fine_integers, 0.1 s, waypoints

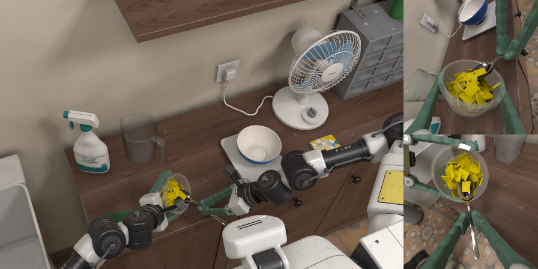R 525 -120 80, 40 59 -70, 75 -65 -12, 6. L 593 -42 104, 56 -61 -57, -72 -1 -69, 107. Camera -59 254 1349, 52 -30 -80, -42 -91 7
52501,-12027,7973,-23651,-9996,-9010,573,59258,-4196,10432,-16502,21521,-14166,10698

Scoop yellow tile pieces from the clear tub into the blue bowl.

52558,-11967,7984,-23660,-9954,-8952,21,59268,-4102,10461,-16653,21521,-14280,10300
